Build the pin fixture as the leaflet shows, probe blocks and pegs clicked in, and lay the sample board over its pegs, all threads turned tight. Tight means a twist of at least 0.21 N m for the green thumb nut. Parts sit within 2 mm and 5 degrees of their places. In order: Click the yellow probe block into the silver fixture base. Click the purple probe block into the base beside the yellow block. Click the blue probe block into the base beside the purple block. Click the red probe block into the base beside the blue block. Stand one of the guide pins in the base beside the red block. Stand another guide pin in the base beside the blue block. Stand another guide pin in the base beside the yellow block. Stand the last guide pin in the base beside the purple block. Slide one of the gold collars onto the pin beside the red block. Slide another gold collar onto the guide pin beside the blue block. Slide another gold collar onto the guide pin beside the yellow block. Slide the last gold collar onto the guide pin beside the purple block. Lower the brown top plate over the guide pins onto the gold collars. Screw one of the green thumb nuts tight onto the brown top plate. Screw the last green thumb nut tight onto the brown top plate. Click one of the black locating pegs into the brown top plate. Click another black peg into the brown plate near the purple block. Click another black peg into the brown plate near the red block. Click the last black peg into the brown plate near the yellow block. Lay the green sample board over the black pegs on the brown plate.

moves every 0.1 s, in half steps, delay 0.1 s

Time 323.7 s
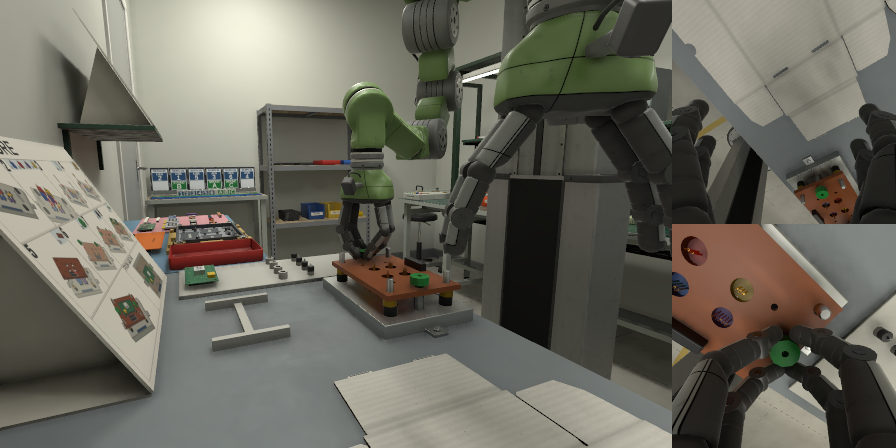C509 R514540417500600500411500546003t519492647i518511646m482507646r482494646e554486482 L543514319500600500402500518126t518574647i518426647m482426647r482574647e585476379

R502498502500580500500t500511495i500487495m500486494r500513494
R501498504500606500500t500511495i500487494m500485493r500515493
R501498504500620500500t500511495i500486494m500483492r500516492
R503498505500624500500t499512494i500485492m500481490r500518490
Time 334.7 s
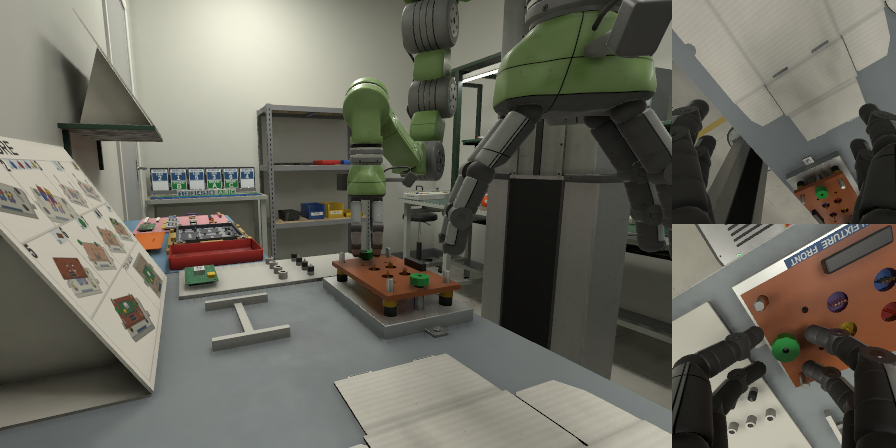C509 R514538417500600500507500400035t518475647i518526646m482525646r482474647e553498480 L543514319500600500402500518126t518574647i518426647m482426647r482574647e585476379

R500498502500380500500
R500500500500380500500
R501500496500382500500
R501502494500382502500
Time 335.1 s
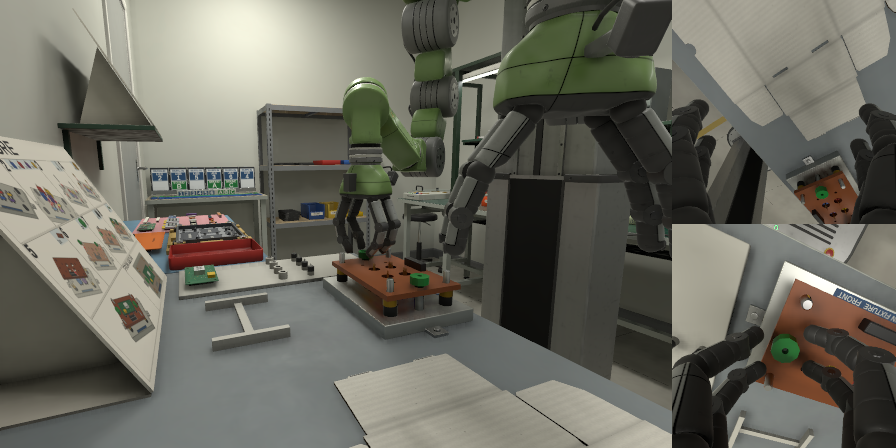C509 R514538417501600500586500449034t518475647i518525646m482525646r482475647e553496480 L543514319500600500402500518126t518574647i518426647m482426647r482574647e585476379

R504502491498380502500
R508506492500380500500
R512506492500384500500
R515506497500398500500
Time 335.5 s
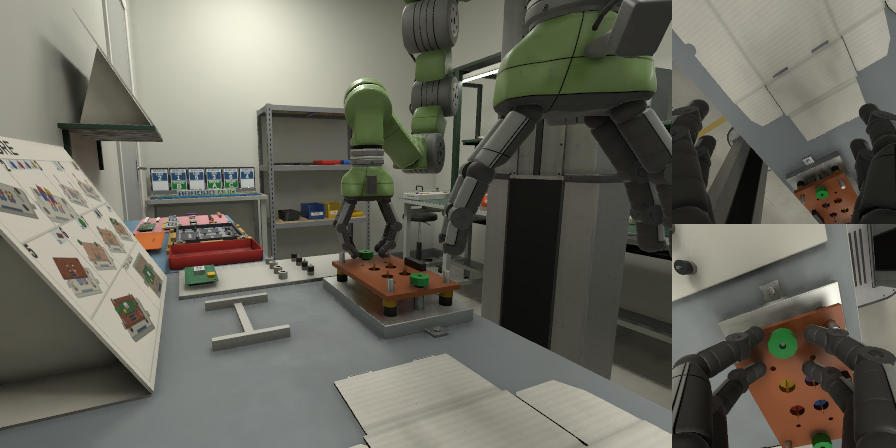C509 R515539415500600500598500521034t518475647i518525646m482525646r482475647e553494479 L543514319500600500402500518126t518574647i518426647m482426647r482574647e585476379

R514506501498414500500
R512504503498434500500
R509502504500452500500
R505500503500474502500
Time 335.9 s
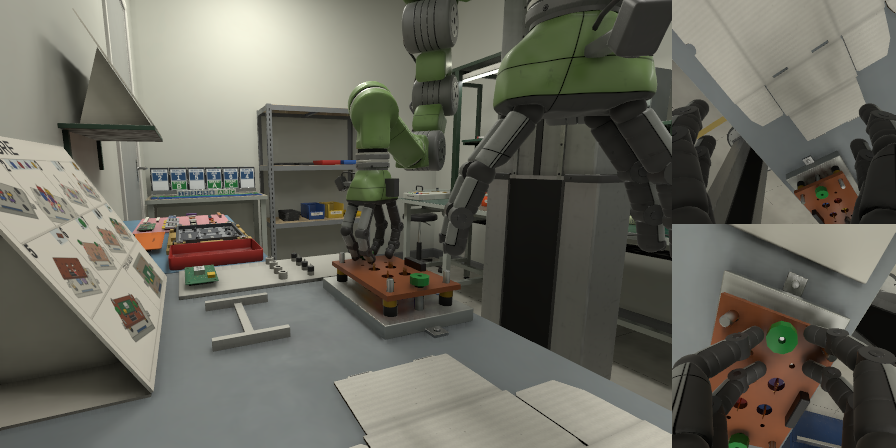C509 R517540414501600500566500575034t518475647i518525646m482525646r482475647e554493480 L543514319500600500402500518126t518574647i518426647m482426647r482574647e585476379

hold
hold
R502500502
hold
hold
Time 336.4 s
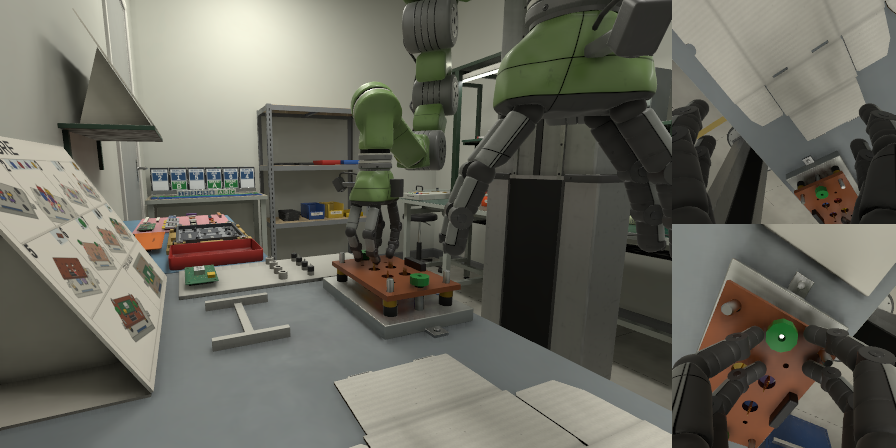C509 R518540414500600500557500582034t518475647i518525646m482525646r482475647e554492481 L543514319500600500402500518126t518574647i518426647m482426647r482574647e584476379

Rt500505500i500496500m500496500r500505500
hold
R502500500t500505500i500496500m500496500r500505500
Rt500500499i500496500m500496500r500505500
Ri500496500m500496500r500505500
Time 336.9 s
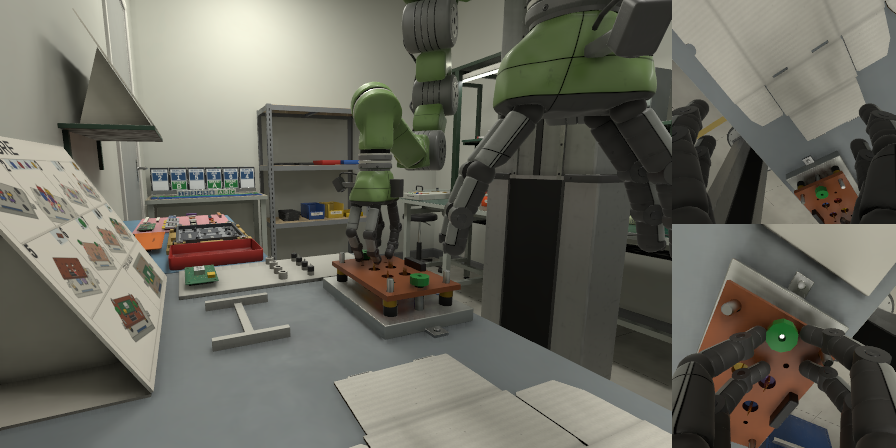C509 R518540414500600500557500582027t518478647i518522646m482521646r482479647e554492481 L543514319500600500402500518126t518574647i518426647m482426647r482574647e585476379

R502498502i500496500m500496500r500505500
Ri500501500m500496500r500505500
Ri500501500m500496500r500505500
Rt500499500m500496500r500505500
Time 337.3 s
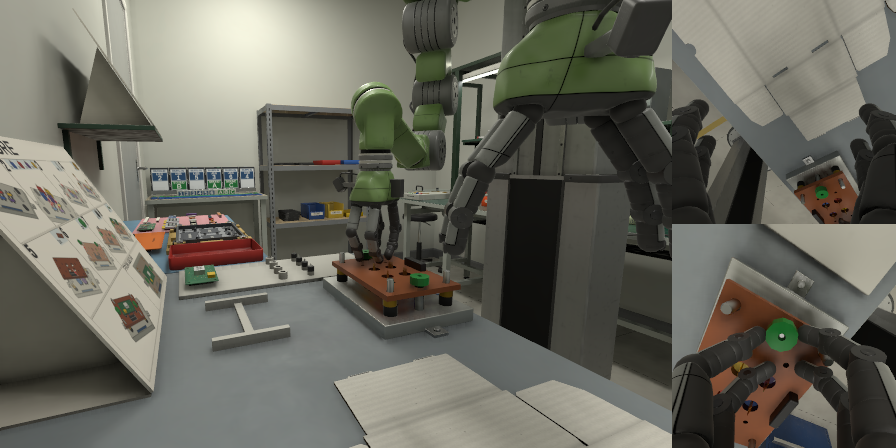C509 R518540414500600500558500582026t518477646i518519647m482517646r482485647e554492481 L543514319500600500402500518126t518574647i518426647m482426647r482574647e585476379

Rm500496500r500505500
Rm500496500r500505500
Rm500496500r500505500
Rm500495500r500505500
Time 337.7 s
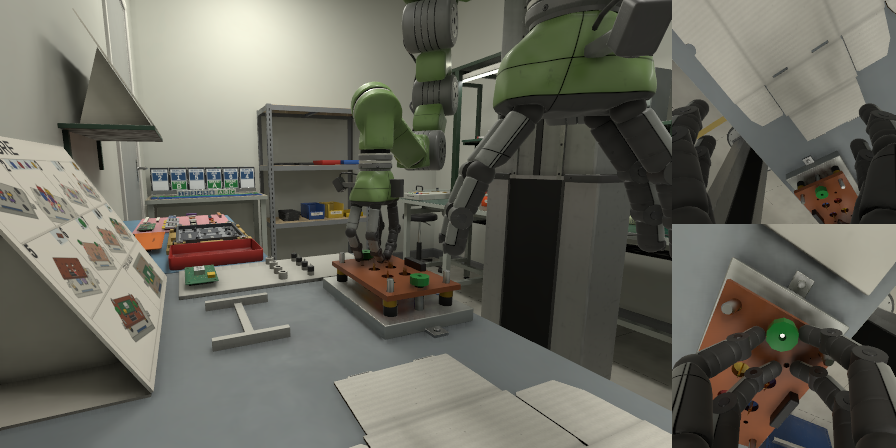C509 R518540414500600500558500582028t518477646i518520647m482512646r482491647e554492481 L543514319500600500402500518126t518574647i518426647m482426647r482574647e584476379

Rm500495500r500504500
Rm500495500
Ri500498499m500499499r500502499
Rt500514495i500479491m500480489r500521488
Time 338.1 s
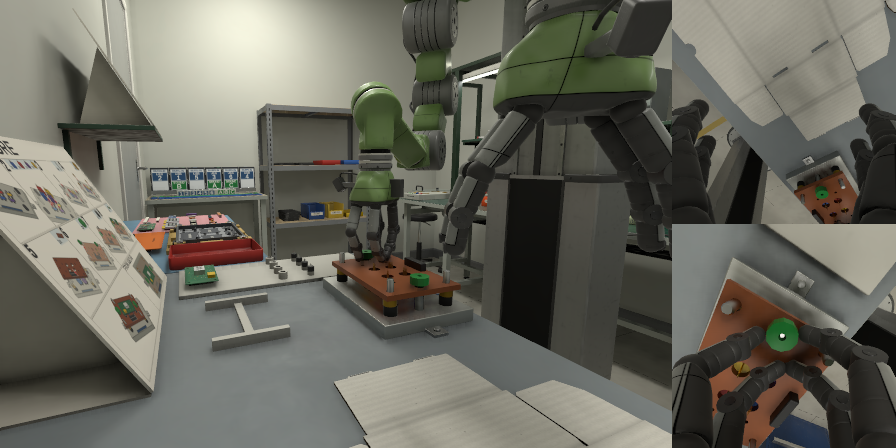C509 R518540414500600500558500582028t518477646i518520647m482508647r482494647e554492481 L543514319500600500402500518126t518574647i518426647m482426647r482574647e585476379

Rt500527488i500462479m500464475r500537473
Rt500534481i500454468m500456463r500545460
Rt500533482i500455469r500544461
R500498500500510500500m500457464
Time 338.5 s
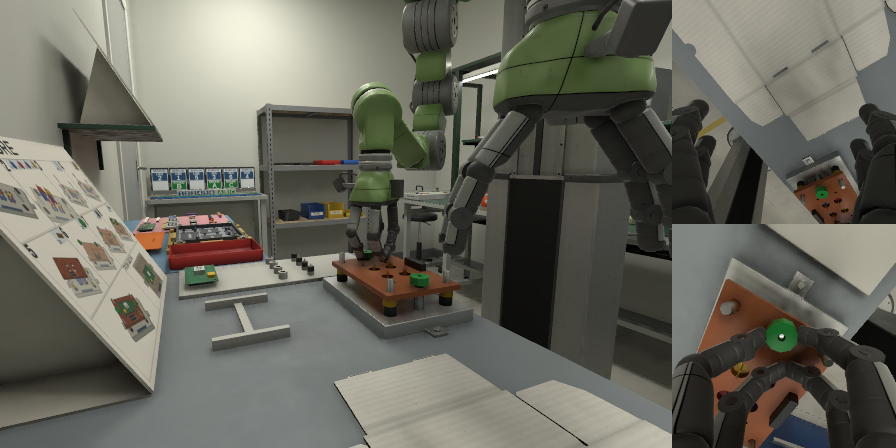C509 R518540414500600500557500582020t518481645i518517645m482506645r482497646e554492481 L543514319500600500402500518126t518574647i518426647m482426647r482574647e585476379

R498498498500524500500
R498498498500536500500
R497498497500542500500
R497498497500544500500
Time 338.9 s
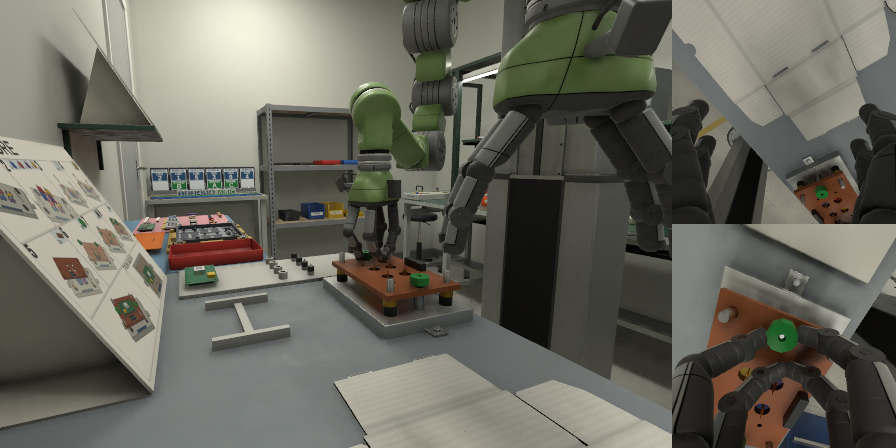C509 R517540414500600500571500571020t517481645i518517645m482506645r482497646e553493480 L543514319500600500402500518126t518574647i518426647m482426647r482574647e585476379

R497498497500542500500
R497498497500542500500
R496498499500542500500
R496498499500542500500
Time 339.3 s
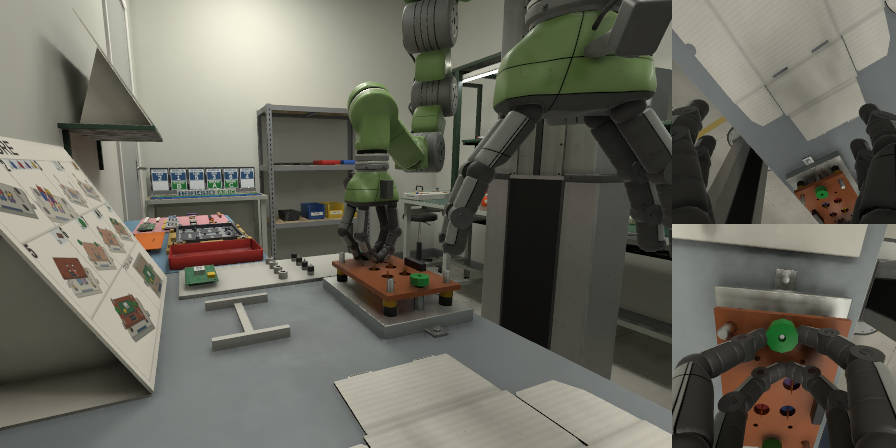C509 R516540413500600500588500547020t517481645i518517645m482506645r482497646e553494479 L543514319500600500402500518126t518574647i518426647m482426647r482574647e585476379

R496498499500542500500
R498498498500534500500
R501496496500518500500
hold
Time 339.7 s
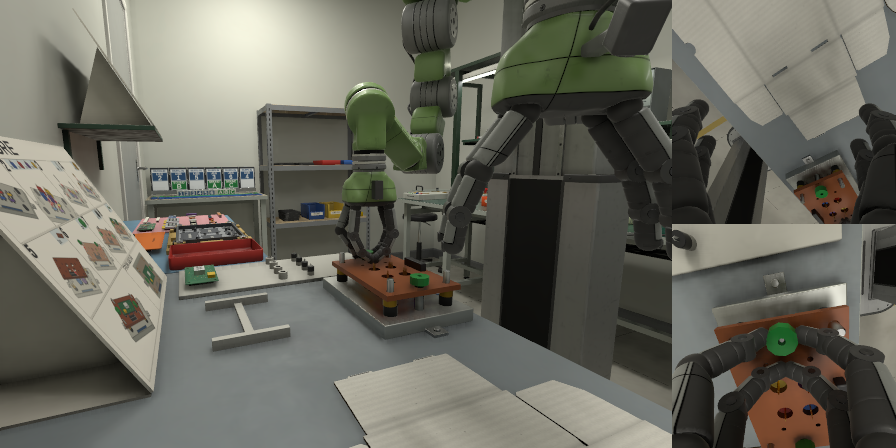C509 R515540413501600500597499523019t517481645i518516645m482506645r482497646e552494478 L542514319500600500402500518126t518574647i518426647m482426647r482574647e584476379

hold
hold
R501498496500514502500
R499498496500526502500
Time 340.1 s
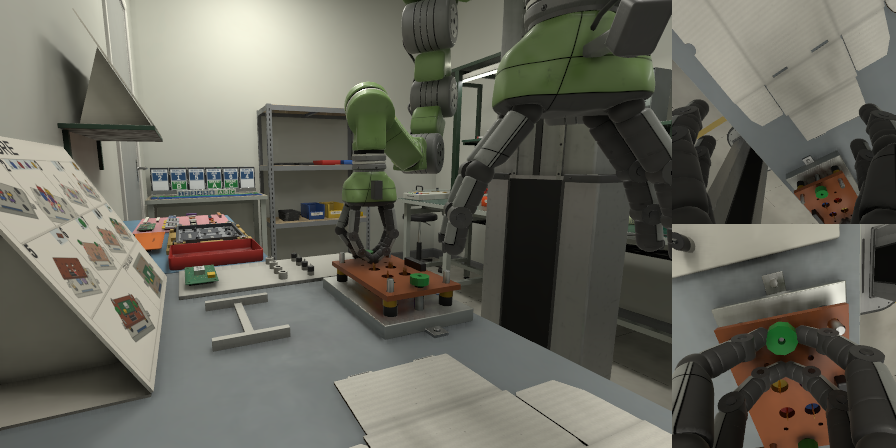C509 R515540413500600500598499522019t518481645i518516645m482506645r482497646e552494478 L543514319500600500402500518126t518574647i518426647m482426647r482574647e585476379

R498496498500532500500
R498496498498530500500t501531483i499456470
R498498500498520500500i499456470
R500498500500508500500i499456470
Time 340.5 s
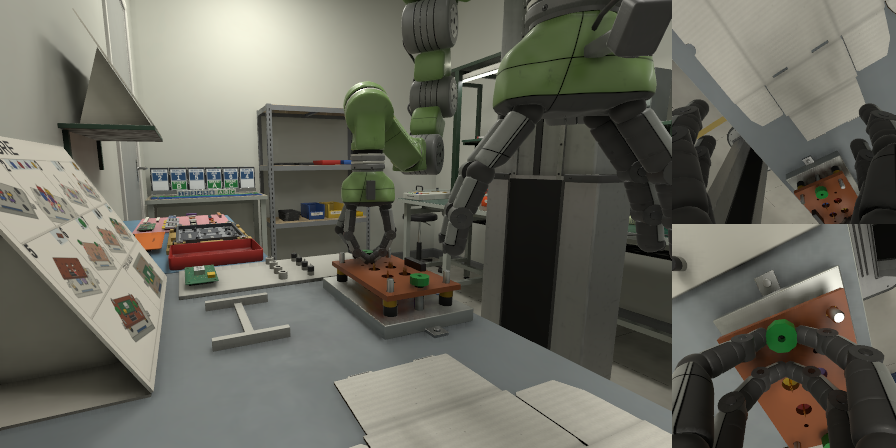C509 R514540412500600500600500501019t517481645i518516645m482506645r482497646e552495478 L543514319500600500402500518126t518574647i518426647m482426647r482574647e585476379

Ri498456470
R502498500i498456470
R502498500500502500500i498456470
R500498502500510500500i498456470
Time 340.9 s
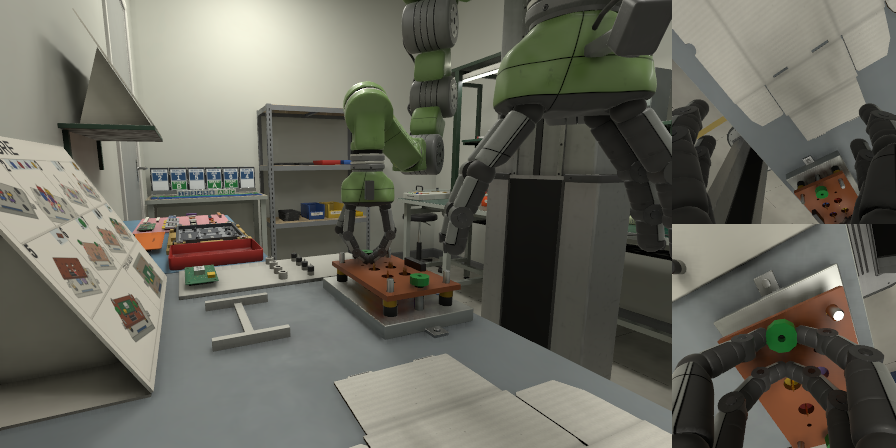C509 R514540412500600500600500500019t517481645i518516645m482506645r482497646e552495477 L543514319500600500402500518126t518574647i518426647m482426647r482574647e585476379

R500498502500518500500i498456470
R500498502500524500500i498456470
R500498502500524500500i498456470
R500498502i498456470
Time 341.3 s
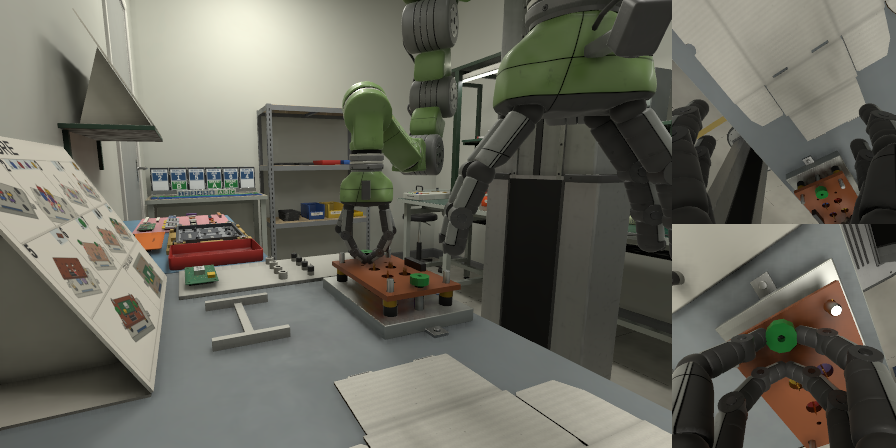C509 R514540412500600500599500489019t517481645i518516645m482506645r482497646e552495477 L543514319500600500402500518126t518574647i518426647m482426647r482574647e585476379

Ri498456470
Ri498456470
Ri498456470
R502498502500504500500t502525489i498465480m500465476r500536474
Rt501509497i499487495m500487494r500514493
R502498502500506500500t500499500i500500501m500500501r500499500
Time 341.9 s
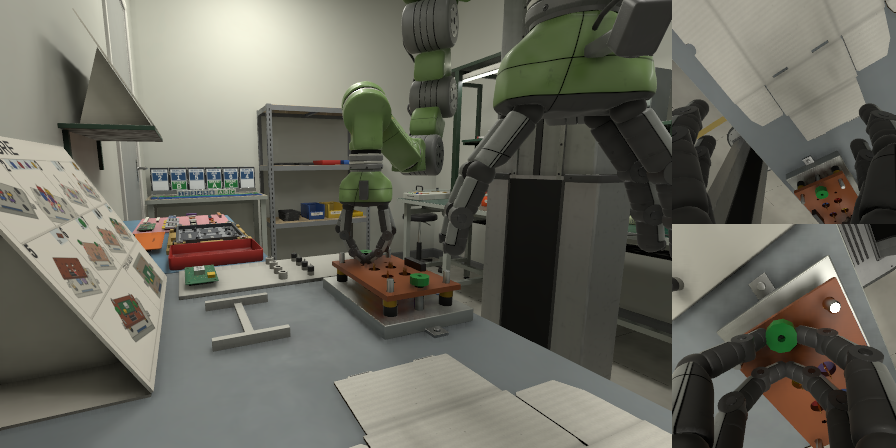C509 R514540412500600500599500486019t517481645i518516645m482506645r482497646e551495477 L543514319500600500402500518126t518574647i518426647m482426647r482574647e585476379

R502498502500504500500t500499500i500501500m500501500
Rt500499499i500501499m500501499r500499499
Rt500499499i500502499m500502499r500499499
R502498502t500495500i500506500m500507500r500494500
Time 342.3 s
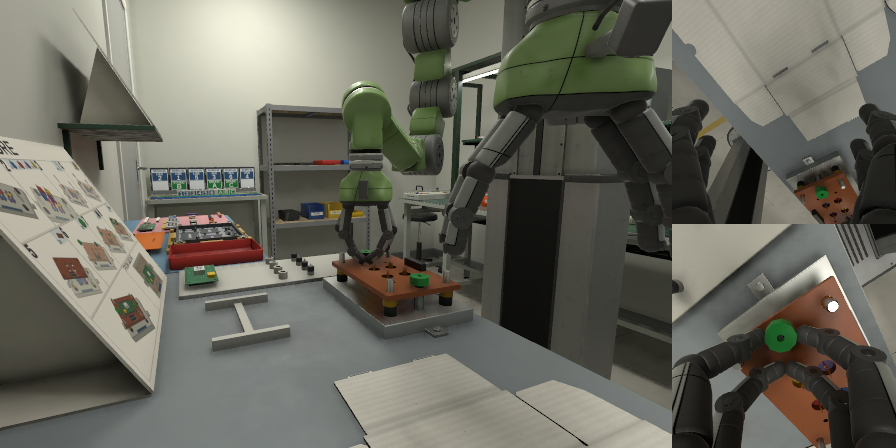C509 R514540412501600500599499484024t517478645i518518645m482508646r482494646e551495477 L543514319500600500402500518126t518574647i518426647m482426647r482574647e585476379

Rt501492501i500507501m500513500r500488500
Ri500505501m500514500r500483500
Rt501498501i500502501m500510501r500487501
R500496502t501502501
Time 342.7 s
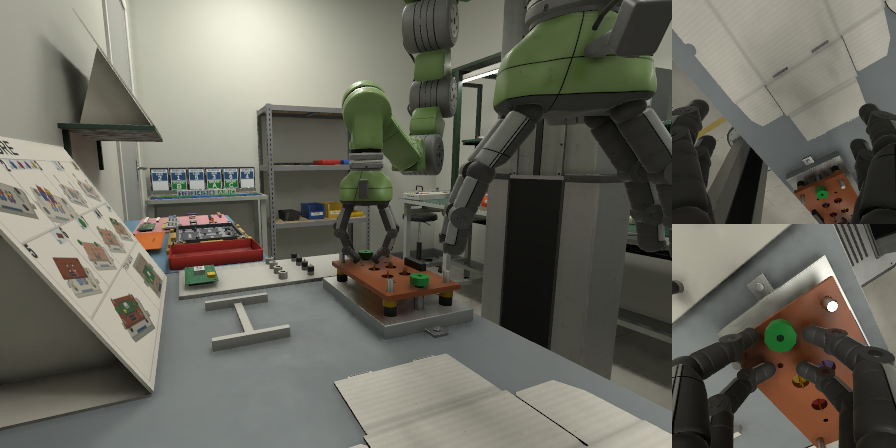C509 R514540412501600500599499483038t518470646i518524646m482521646r482481646e551495477 L543514319500600500402500518126t518574647i518426647m482426647r482574647e585476379

R500482502t501504501
R500466502t500504500m500501500
R488460508t500503500r500499500
R473464519
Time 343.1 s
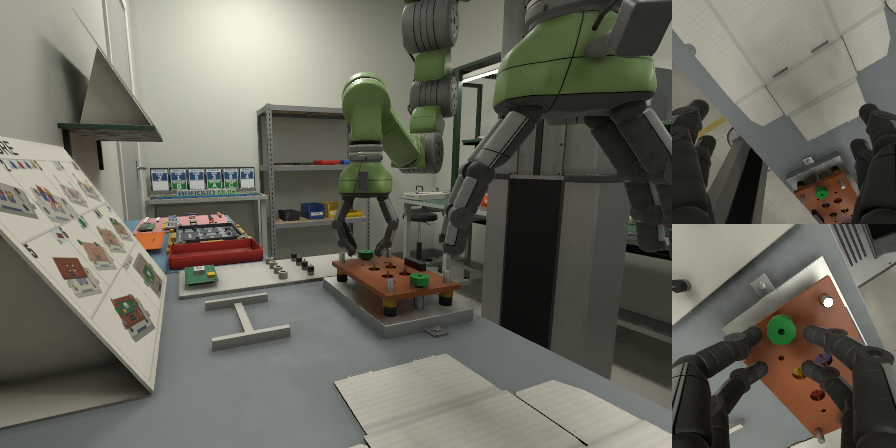C509 R513536412500600500599500483034t518474647i518524646m482524647r482476647e551494476 L543514319500600500402500518126t518574647i518426647m482426647r482574647e585476379

R450484532496498501500
R429504541491496502500
R418520547491496502500
R418528547491496502500
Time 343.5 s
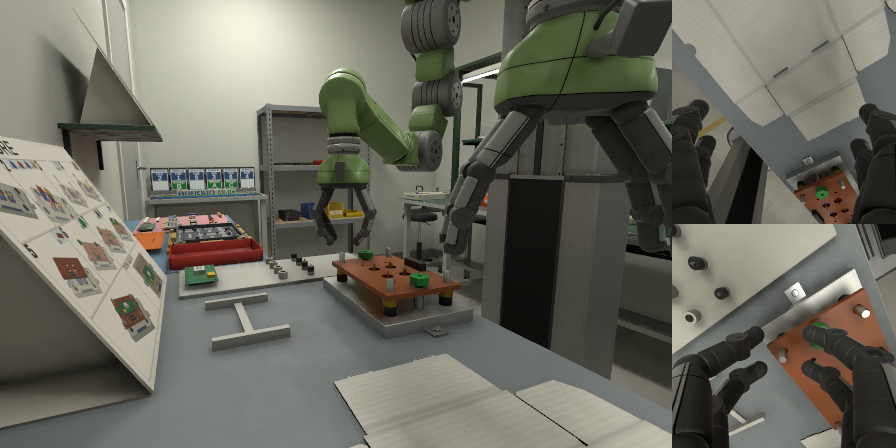C509 R502534419500600496599499485033t518475647i518524646m482524647r482476647e549493477 L543514319500600500402500518126t518574647i518426647m482426647r482574647e585476379

R429536541493496503500
R443542534
R465540521
R483532511
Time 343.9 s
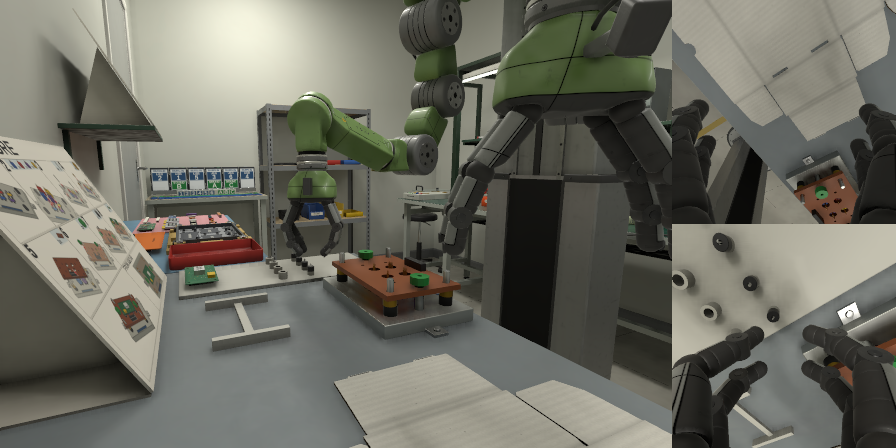C509 R488541426500600492599499487033t518475647i518524646m482524647r482476647e547495478 L543514319500600500402500518126t518574647i518426647m482426647r482574647e585476379

R497520505500500502500
hold
hold
hold
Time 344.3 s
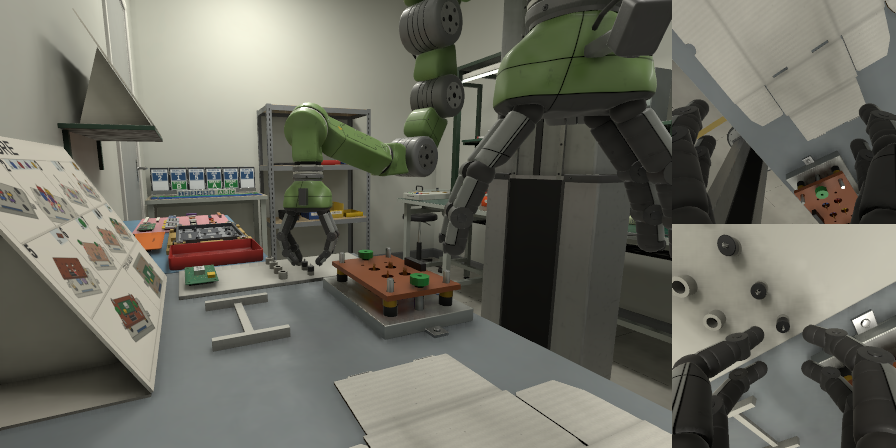C509 R487545427499600492599500487033t518475647i518524646m482524647r482476647e546496479 L543514319500600500402500518126t518574647i518426647m482426647r482574647e585476379

hold
R500510500t500505500i500495500m500495500r500505500e500514500
R500522500
R502528500t500504499i500495499m500495499r500506498
R502524500t500514495i500480493m500480493r500521492
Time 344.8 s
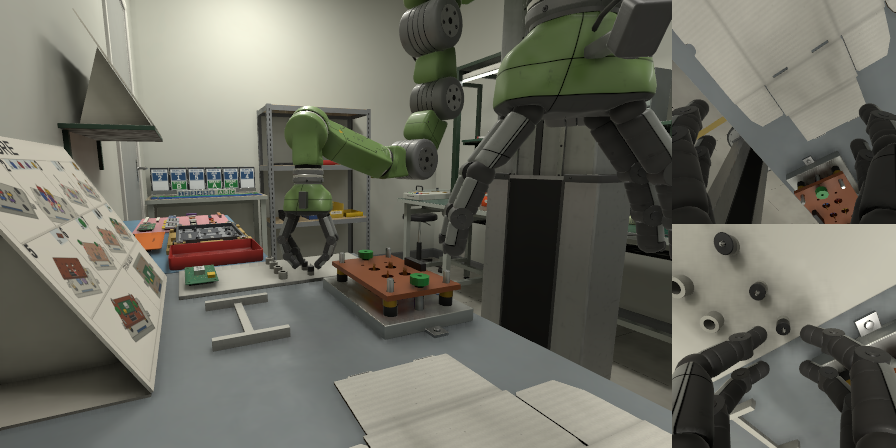C509 R486548427499600492599500487025t518480647i518520646m482520647r482479647e547498479 L543514319500600500402500518126t518574647i518426647m482426647r482574647e584476379

R502520502t500501500i500499500m500499500r500501500
R502512502i500504502m500504502r500495502
R502510502t500494502i500508503
R500508502
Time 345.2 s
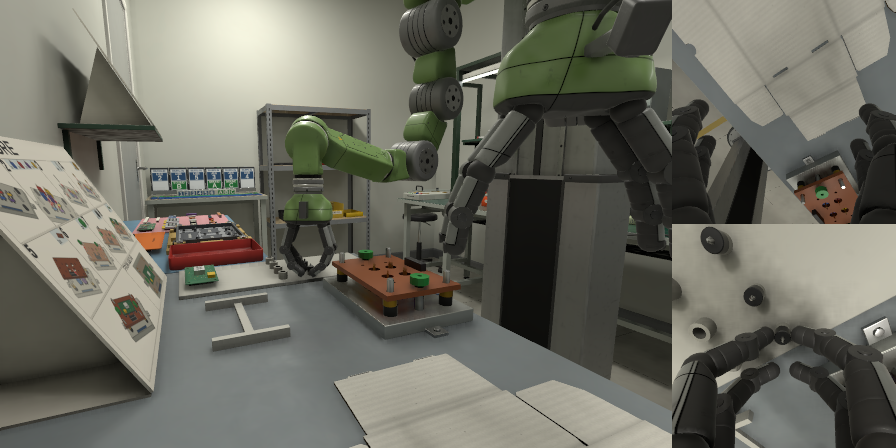C509 R487552427499600493599500487017t518483646i518516646m482515645r482485645e547499479 L543514319500600500402500518126t518574647i518426647m482426647r482574647e584476379

hold
hold
Rt500496502
Ri500504502
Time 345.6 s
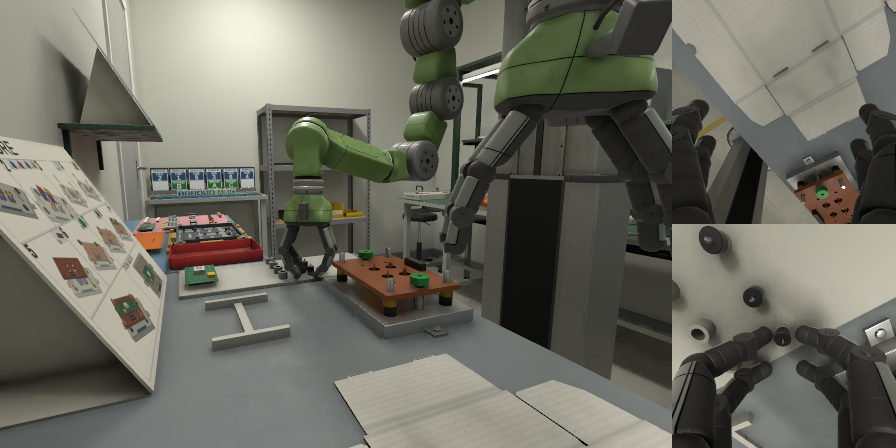C509 R486552427499600493599500487019t518483646i518518646m482519647r482481646e547499479 L543514319500600500402500518126t518574647i518426647m482426647r482574647e584476379

R502504502t500495502
R502496502i500504502
R502486502t500494502
R502486500i500504501
Rt500501500i500499500
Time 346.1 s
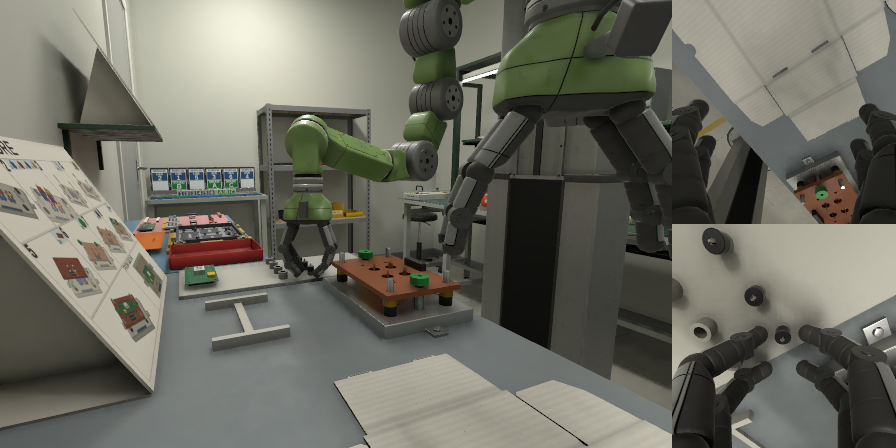C509 R486550427499600492599500487027t518478648i518521647m482519647r482481646e547499479 L542514319500600500402500518126t518574647i518426647m482426647r482574647e584476379

Rt500503499i500498499
R502498502
hold
hold
hold
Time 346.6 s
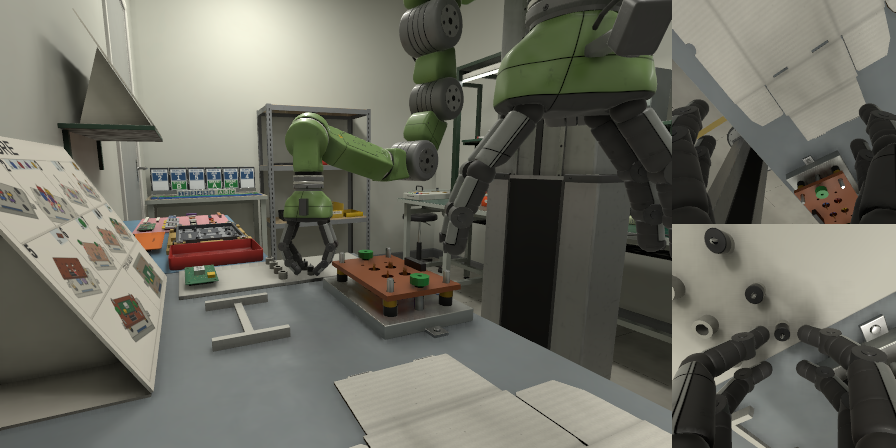C509 R486550426499600492599500487023t518480647i518520647m482519647r482481646e547498479 L543514319500600500402500518126t518574647i518426647m482426647r482574647e584476379

Rt500505500i500495500m500495500r500505500
hold
Rt500505500i500495500m500494500r500505500
Rt500505500i500495500m500494500r500505500
Rt500505500i500495500m500494500r500505500
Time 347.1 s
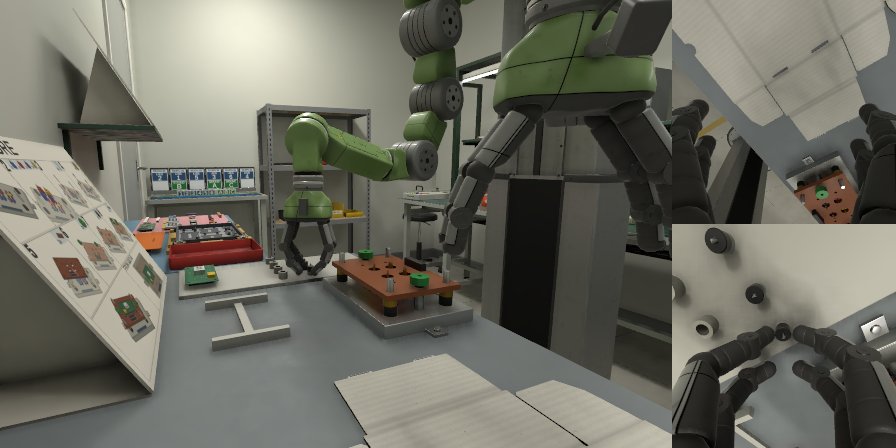C509 R486550426499600492599500487014t518485647i518515647m482515647r482485646e547498479 L543514319500600500402500518126t518574647i518426647m482426647r482574647e584476379

Rt500501500i500499500m500494500r500505500
Rm500494499r500505500
Rt500500499i500500499m500495499r500505500
Rm500496500r500505500
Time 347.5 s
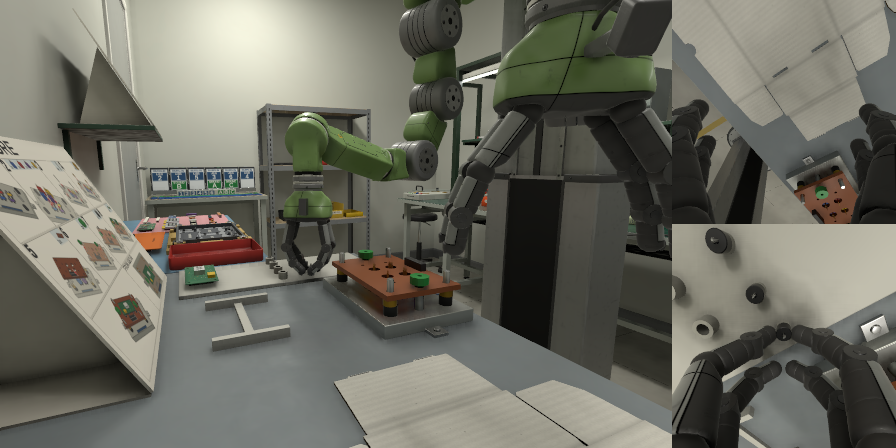C509 R486550426499600492599500487012t518486647i518514647m482508647r482490647e547498479 L543514319500600500402500518126t518574647i518426647m482426647r482574647e584476379

Rt500506498i500493498m500495498r500505498
Rt500512496i500484494m500486493r500513493
Rt500516493i500477490m500480488r500520488
R502494502t500516493m500480489
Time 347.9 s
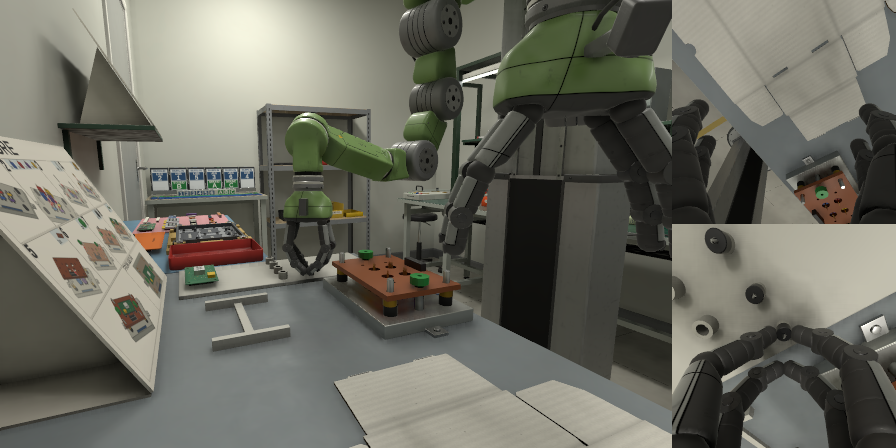C509 R486550427499600492599500487009t518488647i518513647m482505646r482493646e547498479 L543514319500600500402500518126t518574647i518426647m482426647r482574647e584476379

R502484502i500478490m500480489
R502474502t500513494i500482492m500484491r500516492
R502466500t500508497i500489496m500490496r500509496
R508454494
